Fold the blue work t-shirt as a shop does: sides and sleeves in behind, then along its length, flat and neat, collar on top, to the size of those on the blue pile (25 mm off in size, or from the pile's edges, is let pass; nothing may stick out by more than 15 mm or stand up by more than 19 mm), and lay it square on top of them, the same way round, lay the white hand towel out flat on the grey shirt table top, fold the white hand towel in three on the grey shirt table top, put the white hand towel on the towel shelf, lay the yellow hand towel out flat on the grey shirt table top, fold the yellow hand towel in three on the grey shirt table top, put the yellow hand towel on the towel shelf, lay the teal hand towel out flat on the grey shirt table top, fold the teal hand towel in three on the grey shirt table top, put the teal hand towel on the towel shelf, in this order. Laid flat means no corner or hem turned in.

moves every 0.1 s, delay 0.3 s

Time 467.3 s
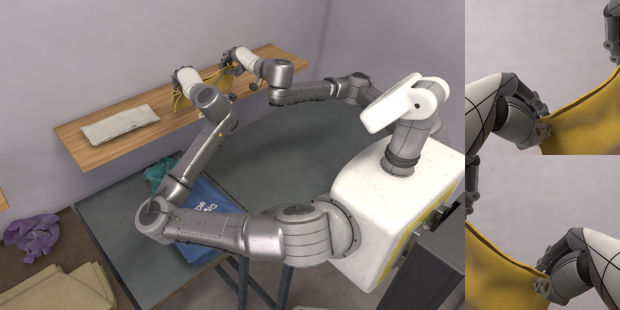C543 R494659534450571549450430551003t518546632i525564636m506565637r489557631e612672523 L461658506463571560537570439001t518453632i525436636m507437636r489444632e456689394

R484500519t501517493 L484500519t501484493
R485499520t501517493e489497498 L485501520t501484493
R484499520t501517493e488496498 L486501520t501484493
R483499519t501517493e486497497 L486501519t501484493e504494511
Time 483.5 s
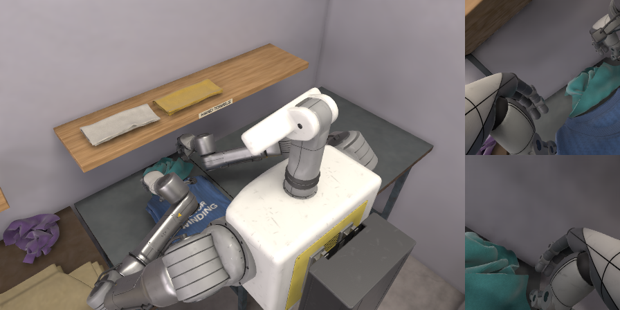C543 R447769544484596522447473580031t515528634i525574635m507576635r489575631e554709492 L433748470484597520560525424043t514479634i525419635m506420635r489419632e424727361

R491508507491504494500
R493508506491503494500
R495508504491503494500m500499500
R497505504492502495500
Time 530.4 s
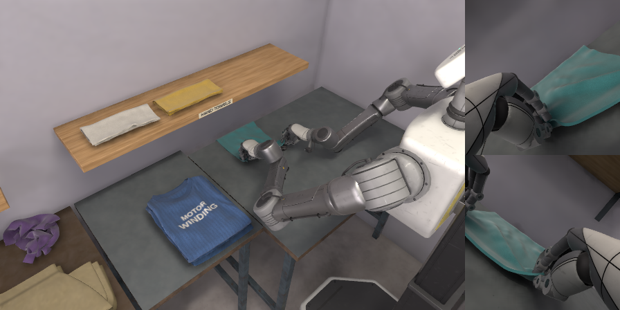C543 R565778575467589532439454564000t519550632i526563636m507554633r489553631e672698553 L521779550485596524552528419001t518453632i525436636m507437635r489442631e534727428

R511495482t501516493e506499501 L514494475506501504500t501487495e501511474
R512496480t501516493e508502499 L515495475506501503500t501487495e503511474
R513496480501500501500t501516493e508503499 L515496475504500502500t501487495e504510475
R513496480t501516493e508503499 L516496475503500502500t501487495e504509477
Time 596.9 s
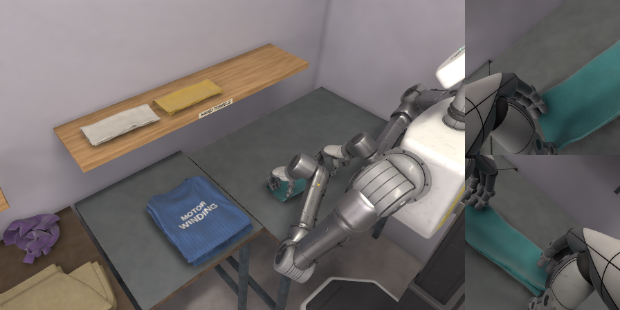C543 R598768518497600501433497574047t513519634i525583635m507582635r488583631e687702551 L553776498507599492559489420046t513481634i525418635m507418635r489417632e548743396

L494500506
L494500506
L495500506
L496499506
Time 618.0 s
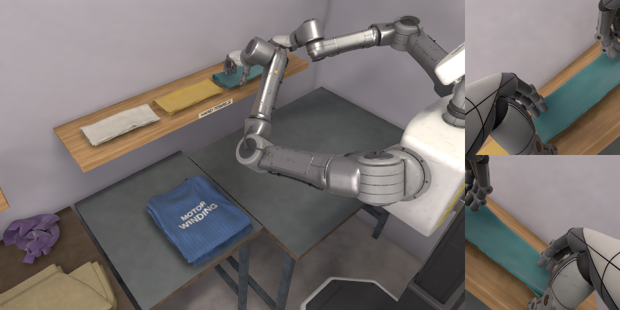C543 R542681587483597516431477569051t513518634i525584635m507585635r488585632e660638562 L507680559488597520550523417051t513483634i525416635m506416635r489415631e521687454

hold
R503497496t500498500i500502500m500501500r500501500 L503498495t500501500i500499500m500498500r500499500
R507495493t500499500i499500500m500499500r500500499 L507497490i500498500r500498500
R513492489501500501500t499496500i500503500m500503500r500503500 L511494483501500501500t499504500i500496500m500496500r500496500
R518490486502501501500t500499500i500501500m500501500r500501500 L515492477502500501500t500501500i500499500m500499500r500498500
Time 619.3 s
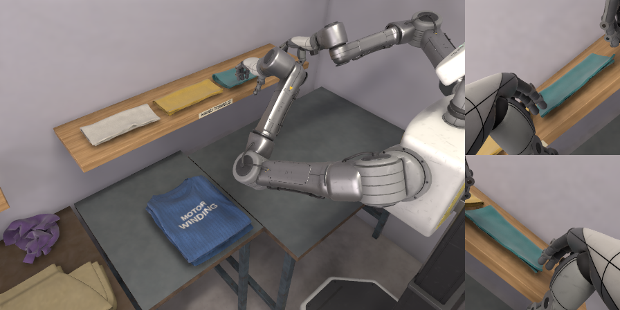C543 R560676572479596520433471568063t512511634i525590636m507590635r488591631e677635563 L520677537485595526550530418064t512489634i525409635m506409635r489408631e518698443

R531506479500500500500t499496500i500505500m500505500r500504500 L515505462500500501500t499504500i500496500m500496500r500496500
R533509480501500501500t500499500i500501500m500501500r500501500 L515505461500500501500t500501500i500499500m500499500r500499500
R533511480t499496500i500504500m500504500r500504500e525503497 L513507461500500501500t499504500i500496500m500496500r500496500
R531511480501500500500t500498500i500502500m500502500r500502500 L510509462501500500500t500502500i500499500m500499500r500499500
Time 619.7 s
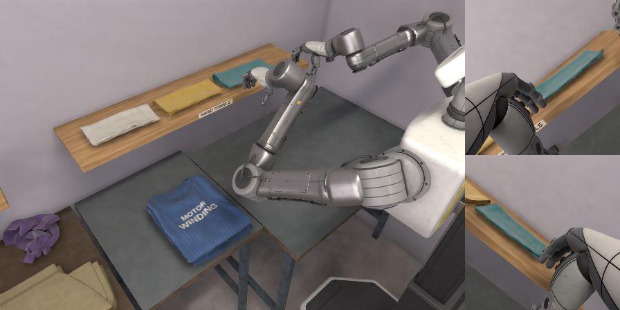C543 R572677563477595521433469568070t512508634i525594636m507594635r488595631e687636562 L526679522484595528549532419070t512492634i525406635m506406635r489405631e518705437

R525509484t499495500i500505500m500505500r500505500 L508509469t499505500i500496500m500496500r500496500
R519509489t499493500i500507500m500507500r500507500 L506509477500500500500t499507500i500493500m500493500r500493500
R515508492500500500500t498490500i500509500m499509500r500509500e511480494 L504507483t499509500i500490500m500490500r500490500
R512505495t498490500i500510500m499510500r500510500e506459490 L503506487t498510500i500492501m500490500r500490500
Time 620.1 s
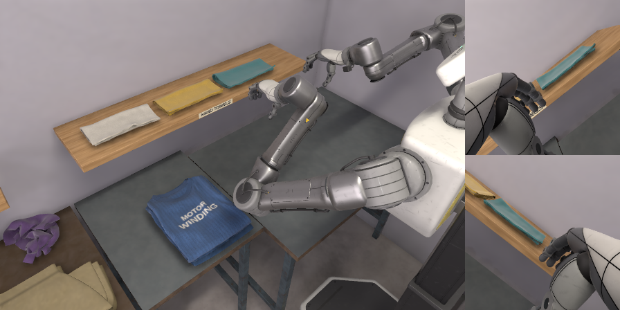C543 R584681556475594523434466567078t511504634i525598636m507598635r488598631e697638561 L531682508483594530549534420077t511496634i525403635m506402635r489402631e519711428

R507501497t499493499i500505500m500508500r500508500e501457490 Lt499507499i499496501m500492500r500492500
R502499497i500503499e496467492 Li500496499r500496500
Re493472493 Li500497499
Rt500499500e492473493
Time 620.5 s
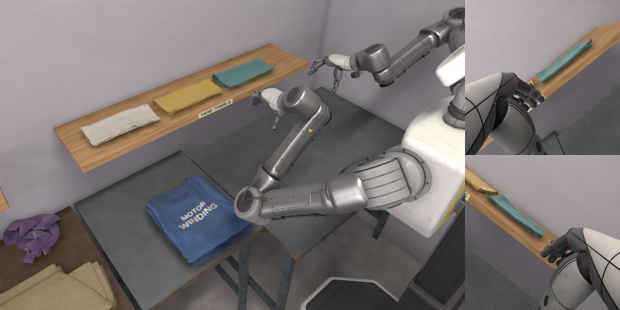C543 R589684554475594523434466567102t509492634i525610635m506610636r488611632e701626558 L532684503483594529549534420101t509508634i525391636m506390635r489389632e519714425

Ri500501500e492473493
Re491473492
R503499497i500501500m500501500r501501500e492475491 L501500496t500501500m500499500r500499500
R506501495t500499500e495479492 L501502494
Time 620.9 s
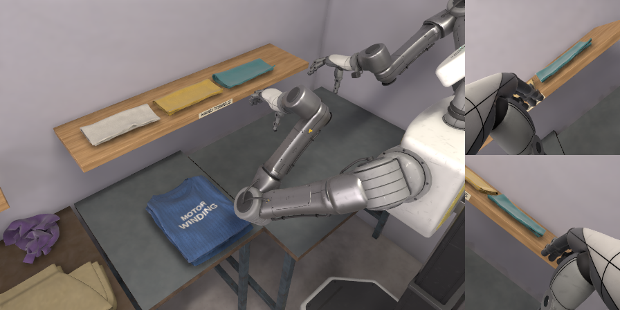C543 R589684554475594523434466567104t509490633i525612635m507612635r488612632e698615555 L532684503483594529549534419104t509509633i525388635m506388635r489388632e519714425

R508501495e498486494 L501502493
Re499493497
hold
hold
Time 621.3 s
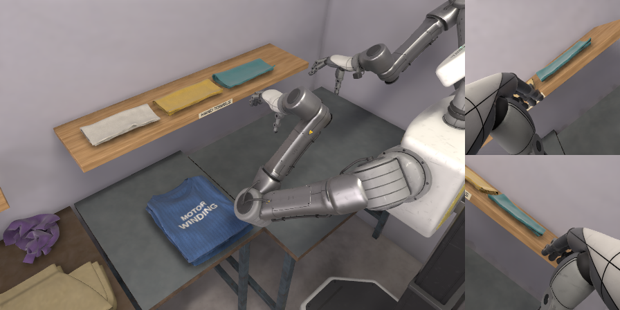C543 R591684553475594523434466567104t509490633i525613635m507613636r489613632e697607551 L532685502483594529549534420104t509510633i525388635m506387635r489387632e519714423

hold
hold
R500498498t500501501i500499501m500499500r500499500 L499498500m500501500r500501500
R499497499t500502501i500497501m500498500r500498500e499504502 L497497502t500498501i500502501m500502500r500502500
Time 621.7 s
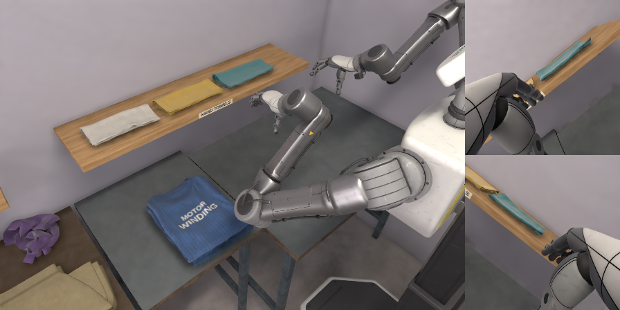C543 R591684553475594523434466567104t509489633i525613635m507613636r489613632e697606551 L532685502483594529549534419104t509510633i525388635m506387635r489387632e519715423

R495496502t500503501i500496501m500499500r500497500 L495496506r500502500
R491495505t500508502i499495501m500498500r500495500 L494495510501500501500t500497501
R487493508t500501500i500502499m500498500r500498500 L491492514t500497500i500502500m500504500r500503500
R485491511t500502500i500502499m500495500r500497500 L488490517t501496500i500503500m500505500r500504500
R482490512t500501499i501500498m500495500r500496500 L485489522t501496500i500505499m500505500r500504500
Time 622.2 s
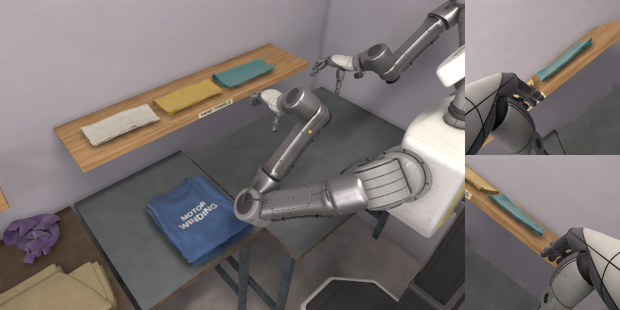C543 R590683554476594523434467567100t509492634i525606637m507611635r489611632e696606551 L531684504483594529549534419102t509508634i525391636m506389635r489389632e519713425

R480489514501501501500t501504500i500498498m500495500r500494500 L484489526501499500500t501495500i500504498m500505500r500505500
R478488516t501507500i500497498m500495500e481493500 L482489528502499501500m500505500r500508500e494485511
R477489518t501504500i500495499m500494500r500495500e480493499 L481489528t501495500i500504499m500506500r500505500
R476490517t501506500i500496500m500492500r500493500e479495500 L481490527t501494500i500505500m500507500r500506500
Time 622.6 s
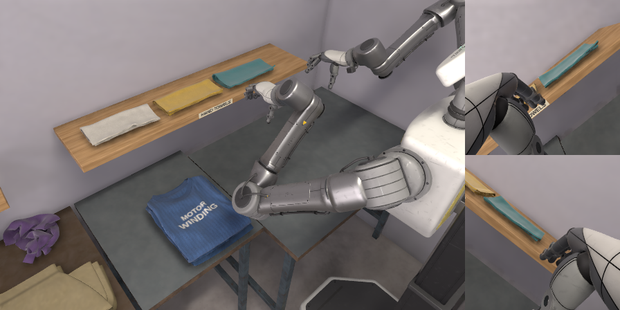C543 R583680559476594523434467567091t510497634i525602637m507606635r489605631e691605551 L525681512482594529549534420090t510503634i525398637m506395635r489393632e517708430

R476492516t501507500i500495500m500491500r500491500e478498502 L483490528502500501500t501491500i500506500r500506500
R477494516501501501500t502509500i500494500m500490500r499490500e477500502 L484492529t502490500i500505500m500507500r500508500
R477496516t502510500i500491500m500495500r499495500e477502502 L484495529502499501500t502490500i500506500m500506500r500509500
R477497516t502510500i500490500m500495500r500495500e477504502 L484497530t502490500i500508500m500508500r500510500
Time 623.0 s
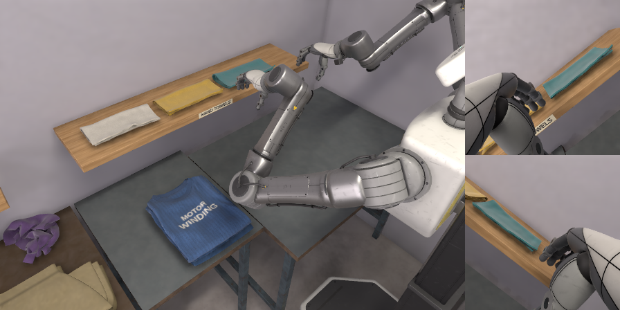C543 R573676567476594523434466567077t511504634i525597636m507597635r489597631e684602551 L518677525481594530549535420076t511496634i525404635m506403635r489402631e515702434

R476497516501500501500t502510500i500490500m500494500r500494500e477504502 L483497532502499501500t501491500i500509500m500509500r500510500
R475497517t502509500i500490500m500491500r500491500e475505502 L483497534t501491500i500510500m500510500r500510500
R474497518t501508500i500495500m500490500r500490500e474506502 L483497535502500501500t501492500i500510500m500510500r500505500
R473496518501500501500t501509500i500495500m500489500r500489500e473506501 L484497535502500501500t501491500i500511500m500510500r500505500
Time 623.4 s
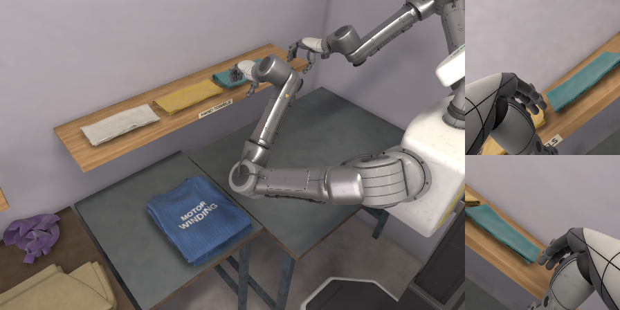C543 R563675574475594524435466568055t513516634i525585636m506588635r489589631e675602551 L511675538480593531550536421054t513483634i524413635m506412635r489414632e516697441

R473496518t501508500i500493500m500489500r500489500e472506500 L485497533t501492500i500505500m500510500r500507500
R474497516501500501500t502509500i500490500m500489500r500490500e473507500 L485497532503499501500t501491500i500505500m500511500r500509500
R476498515t501503500i500494500m500495500r500495500e475508500 L485497531t500497500i500505500m500506500r500506500
R481498514501500501500t500503500i500494500m500495500r500494500e478509500 L486497529t500497500i500505500m500506500r500506500
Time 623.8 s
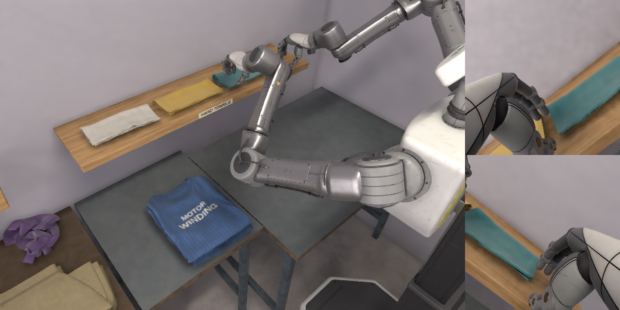C543 R552674582475594524435465567032t515527634i525577636m506575636r489575632e665603551 L504674553480593531550537422030t515472634i525426635m506425636r489422632e518690448

R484499513t501503500i500494500m500494500r500494500e481509500 L487498528502500502500t501497500i500505500m500506500r500506500
R487503511t501504500i500494500r500494500e483511502 L488500526t501496500i500505500m500506500r500506500
R489507510501500501500t501504500i500494500m500494500r500494500e485514503 L489503524t501496500i500505500m500506500r500506500
R493514509t501504500i500494500m500494500r500494500e487518505 L490508521t501496500i500505500m500506500r500506500
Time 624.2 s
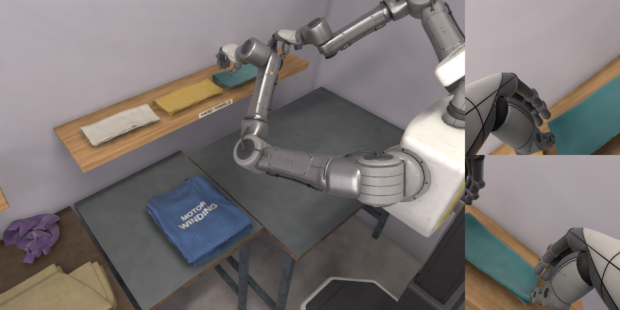C543 R543674589474593525435464567017t516533634i525567636m506566636r489566632e657605551 L497673566479592533550539423017t516466634i525432635m506435636r489432632e520684455

R496519507t501504500i500493499m500494499r500494500e489521506 L491513517t501496500i500505500m500506499r500506500
R499519503t501504500i500494499e492519507 L494515511t501496500i500506500r500506500
R502516500t501504500m500498500e496516506 L498516504t501496500i500506500
R506512497t501504500i500499500 L500515500t501496500
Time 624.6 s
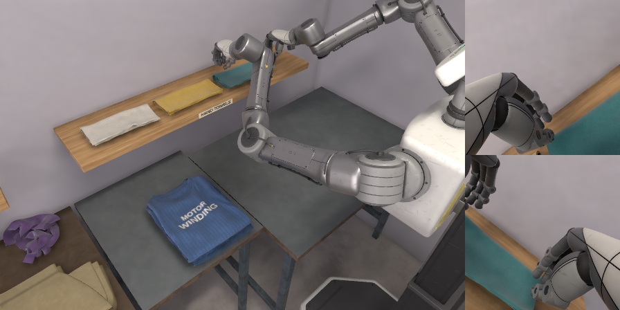C543 R538678594474593525435464567004t517539634i525559636m506558636r489558632e653610552 L492676576478592533550540423004t517461634i525438636m506443636r489440632e524680460

R508510496t501505500 L500515498i500502499
R510507497t500506498i499496499m500498499 L500512499t500495498i499505498m500502499
R510506498t501513495i498491497m500495498r500496500 L500511499t501487495i498509497m500504499
R507504498t502520491i497486495m499492497 L501508499t502480491i497513495m500507497r500504500
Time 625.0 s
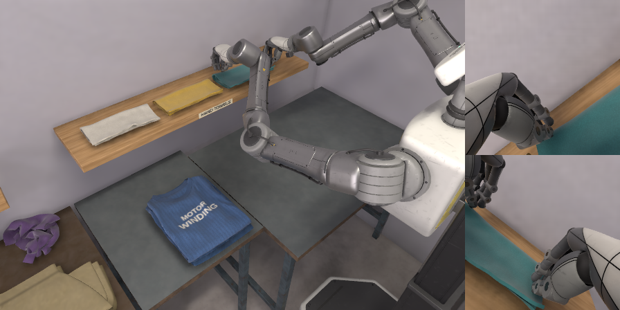C543 R539685594474593526435463567000t517543635i525555635m506555636r489555632e654615555 L491682579478591534550540423000t517457634i525444636m506445635r489445632e525683460

R504503498t502521491i497486494m499493497 L501506498t502479491i497513494
Rt502520491 Lt502480491
Rt502520491 L500500498t502480491
Rt502519491 Lt502481492
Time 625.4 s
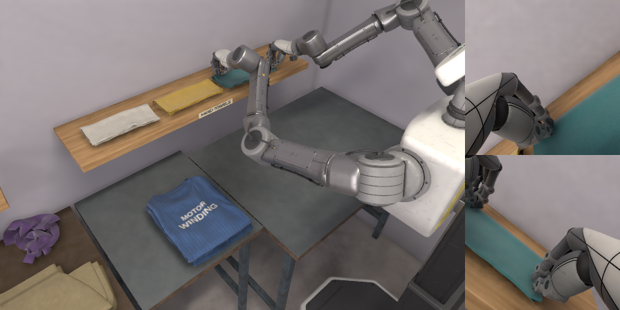C543 R543688594473593526436463567000t518546633i525554636m506552635r489552632e656616556 L491687579478591534550541423000t518454633i524445636m507448635r489447632e525685460

Rt502519492 Lt502481492
Rt502519492 Lt502481492
Rt502519492 Lt502481492
Rt502519492 Lt502482492
Rt502519492 Lt502482492
Rt502519491 Lt502481492
Rt502519491 Lt502481492
Rt502519491 Lt502482492
Rt502519492 Lt502481492
Rt502519492 Lt502481492
Rt502519492 Lt502481492
R502500498t502519491 Lt502481492
R504500496t502519491 L501500498t502481492
R506500494t502519491 Lt502481492
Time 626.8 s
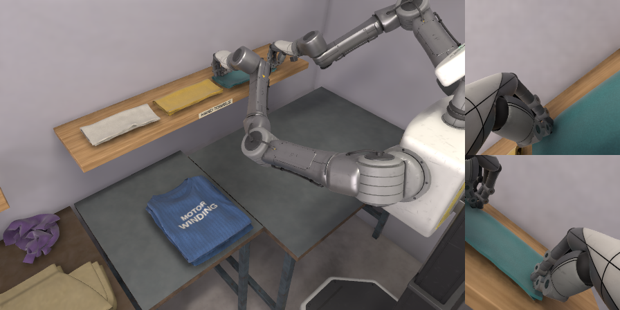C543 R543688594474593526435463567000t518548633i526555636m506551634r489551632e656616556 L491687579478591534550541423000t518453633i524444636m507448634r489449632e525685460

R507499492t502518492 Lt502481492i498515494
R506496493t502518492 L500497499t502482492
R505492494t502518492 L500493499t502482492m499505498
R505487494t502518492e500490496 L501486498t502482492
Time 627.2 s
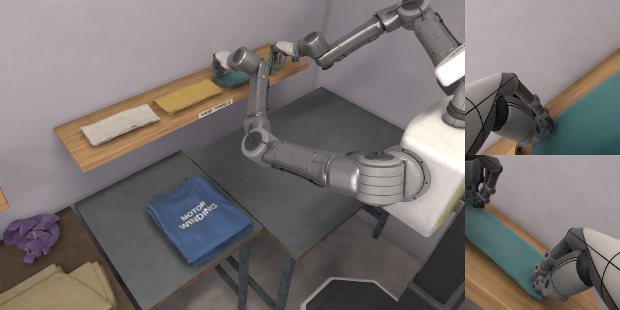C543 R545688592474593526435463567000t518548633i526555636m506551634r489551632e658616556 L491688579478591534550541423000t518452633i525444636m507448634r489449632e525685459

R506481492t502518492 L501479496t502482492
R506480492t502518492 L502479494t502482492i494513495
R505486494t502518492 L503485493t502482492
R504491495t501516493i496488495m500497498r500501500 L504490493t501484493i495512495m500503498r500499500
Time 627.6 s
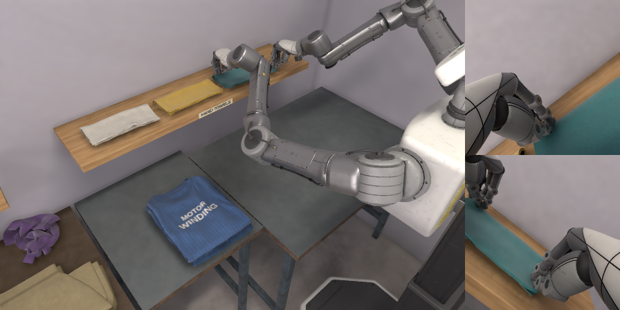C543 R547684590473593526435463567000t518548633i526555636m506551634r489551632e661612555 L491683579478591534550541423000t518452633i528446635m506449634r489449632e525683460

R506491495t500506497i497495497m501503499r500505500 L505488491t500494497i498504497m500497499r500495500
R509488493t499498500i498501499m501506500r500507500 L508485487t499501500i499499499m500494501r500494500
R512487490t498491501i500509501m500509501r500508500 L512483481t499508501i500492500m500491501r500492500
R515489487t499494502i500503500m500506502r500505500 L514486476t499506502i500498500m500494502r500495500
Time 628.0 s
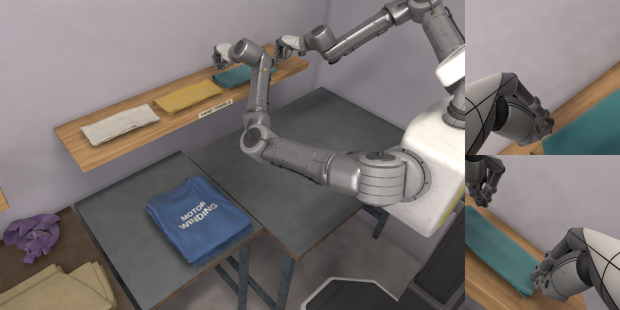C543 R549679588474593526435463567000t518547633i526555636m506552634r489553632e663609554 L493678576478591534550541423000t518452633i525444636m506448634r489447632e524682460

R517493486t499493501i500505500m500506501r500506500e510494498 L514492471t499507501i500496500m500494501r500494500
R518497487t500497500r500504500e511495499 L514497469499500499500m500497500r500497500
R518498487t499495500i500505500m500506500r500506500 L516499468t499506500i500495500m500495500r500495500
R518499487t500499500i500501500m500501500r500501500 L518499467499501499500t500502500i500499500m500498500r500499500
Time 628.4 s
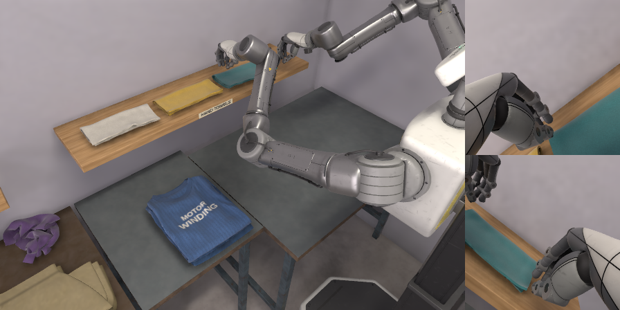C543 R555675584473593526436463567005t517540635i525561636m506561635r489561632e669605553 L498672567477591535549541424004t517459635i525439636m506440636r489439632e521685455

R519499487t499496500i500504500m500503500r500503500 L518500466t499504500i500497500m500496500r500496500e493512484
R520499487t500498500i500502500 L518499465498501499500t500502500m500498500r500498500
R521499488t499495500i500505500m500506500r500505500 L517499463t499505500i500495500m500495500r500495500
R520500488t500498500i500502500m500502500r500502500 L516500463t500501500i500498500m500498500r500498500
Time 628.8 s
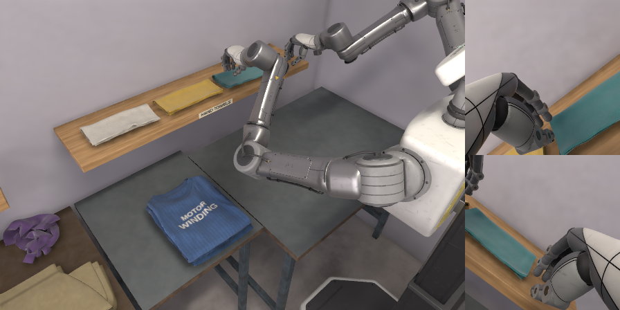C543 R562675579473593526436463567013t516536634i525565636m506565635r489566632e676604553 L505672554478591535549541423012t516464634i525436636m506435635r489435632e518692448

R520501488t499496500i500504500m500504500r500504500e514499498 L514501464t499504500i500496500m500496500r500496500
R520502489t500498500i500502500m500501500r500502500 L514501465498501499500t500502500i500498500m500498500r500498500
R520503489t499495500i500505500m500505500r500505500 L514503465t499505500i500495500m500495500r500495500
R520503489t500498500i500502500m500502500r500502500 L514507465t500501500i500498500m500499500r500499500
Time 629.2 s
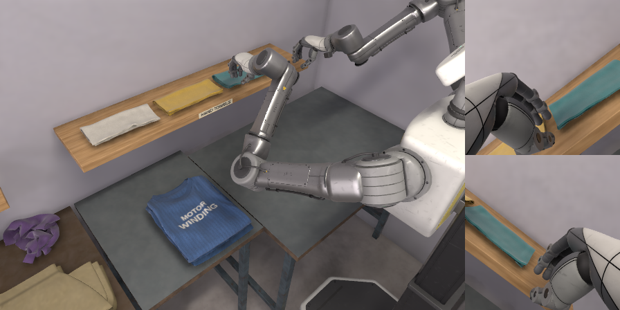C543 R570675575473593526436463567022t515532634i525569636m507570635r488570632e684604552 L511672540479592534549540423020t516467634i525431636m506431635r489430632e517697441

R521503489500499500500t499496500i500504500m500504500r500504500 L513509464t499504500i500496500m500496500r500496500
R521504489t500498500i500501500m500501500r500501500 L512510464t500502500i500499500m500499500r500499500
R521505490t499495500i500504500m500504500r500504500 L510510465499501499500t499505500i500496500m500495500r500495500e497512478
R518506491t500498500i500502500m500502500r500501500 L508510469498501499500t500501500i500499500m500499500r500499500
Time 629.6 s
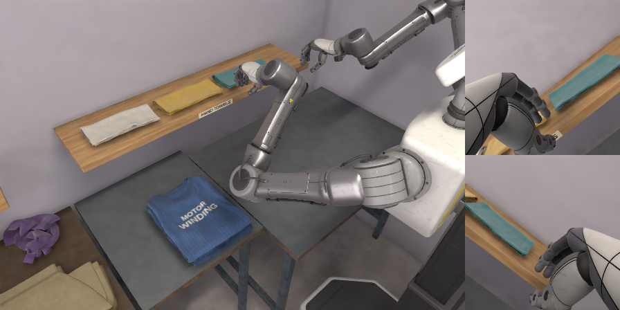C543 R579676571473593526435463566030t515528634i525574636m507574635r488574632e692605552 L517675526480592533548539422028t515471634i525427636m506427635r489427632e516703434

R515505492t499496500i500505500m500505500r500504500e510502498 L507508474t499504500i500496500m500496500r500496500
R511504495t500499500i500502500m500502500r500502500 L506506480t500501500i500498500m500499500r500499500
R507502497t499496500i500504500m500504500r500505500 L504504486t499504500i500495500m500496500r500496500
R504500498t499493500i500506500m500506500r500507500 L502502491t499507500i500493500m500493500r500493500
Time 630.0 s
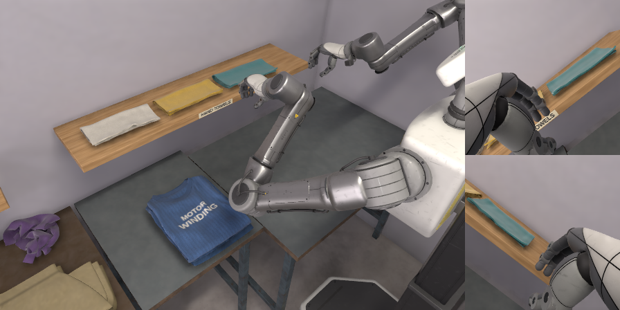C543 R586679567473593526435463566038t514524634i525578636m507578635r488578632e699608551 L520678513480592533548538421035t514475634i525424636m506424635r489423632e515708426

Rt498490500i500509500m500509500r500509500 L501500496t498510500i500491500m500490500r500490500
Rt498490500i500510500m500510500r500510500 Lt498511500i500490500m500489500r500490500
R500499499t498490500i500511500m500511500r500510500 Lt498511500i500490500m500490500r500490500
Rt498489500i500511500m500511500r500511500 Lt498510499i500489500m500490500r500490500
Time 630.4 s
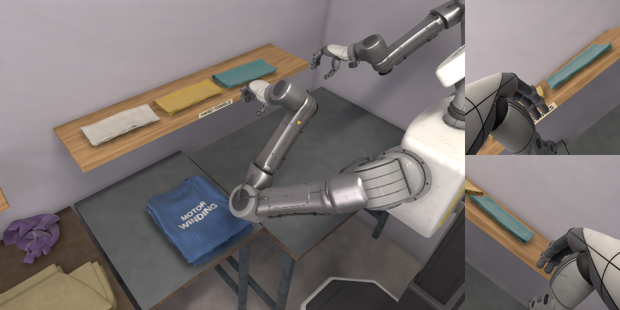C543 R588679567473593525435463566053t513517634i525585636m507585635r488586632e701608551 L521680510481593532548538421051t513482635i525416636m506416636r489415632e515710424

Rt498489499i500510500m500511500r500511500 Lt498510499i500489500m500490500r500489500
Rt498489499i500510500m500510500r500510499 Lt498510500i500490500m500489500r500489499
Rt498490500i500510500m500510500r500510499 Lt498511500i500490500m500489500r500489499
Rt499490499i500508499m500510499r500509500 L500500499t498510499i499493500m500489500r500491500
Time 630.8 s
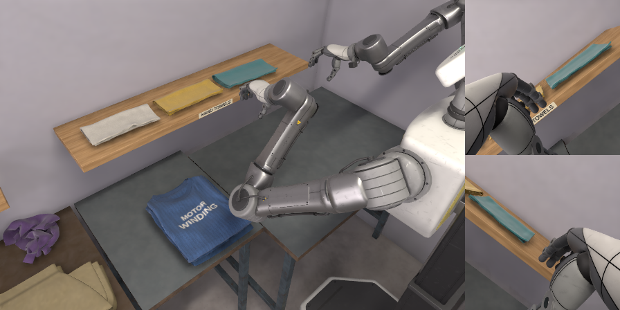C543 R588679567473593525435463566081t511503634i525600636m507600636r488600632e701608551 L521680510481593532548537421078t511496634i525401636m507402636r489401632e515710424

Ri500505499m500506500r500507500 Li499494499r500493500
Rm500503500
hold
Lt500501500
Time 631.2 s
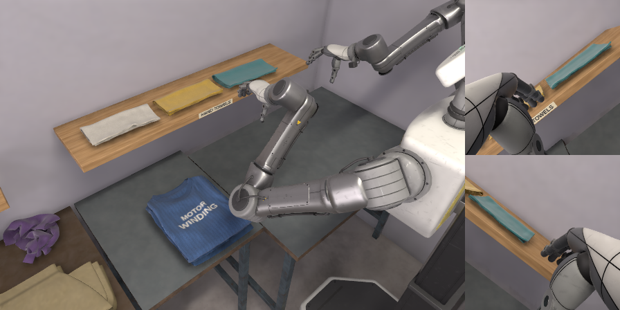C543 R588679567473593525435463566104t509490633i525611635m507612635r488613631e701608551 L521680510481593532548537421103t509509633i525390636m507388636r489388631e515710424

hold
hold
hold
hold
hold
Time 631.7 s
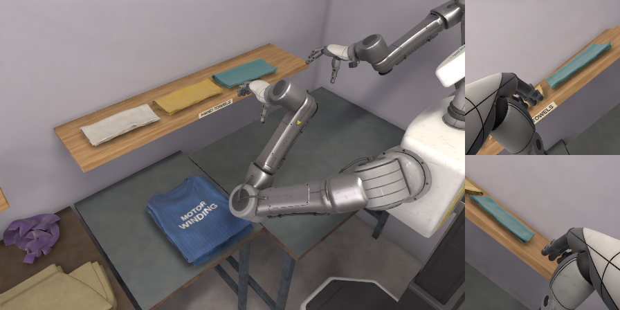C543 R588679567473593525435463566104t509490633i525612635m507613635r488613631e701608551 L521680510481593532548537421104t509510633i524388635m507387636r489387631e515710424

hold
hold
hold
hold
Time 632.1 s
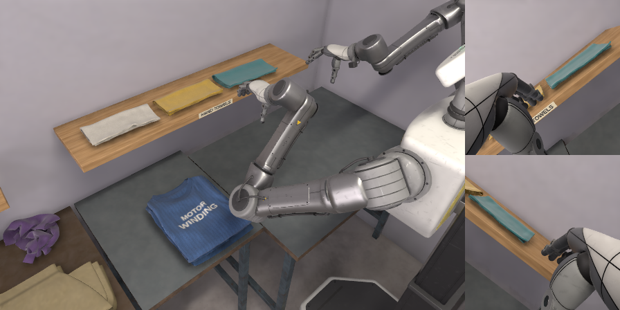C543 R588679567473593525435463566104t509490633i525612635m507613635r488613631e701608551 L521680510481593532548537421104t509510633i524388635m507387636r489387631e515710424

hold
hold
hold
hold
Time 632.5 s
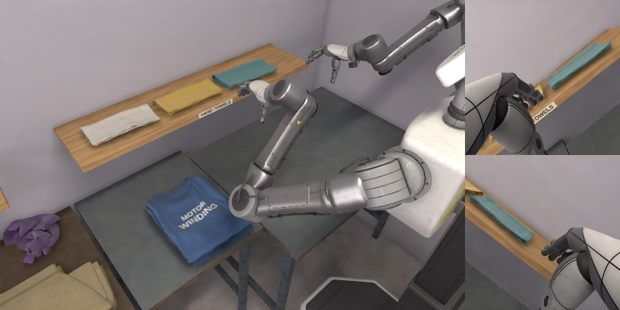C543 R588679567473593525435463566104t509490633i525612635m507613635r488613631e701608551 L521680510481593532548537421104t509510633i524388635m507387636r489387631e515710424

done
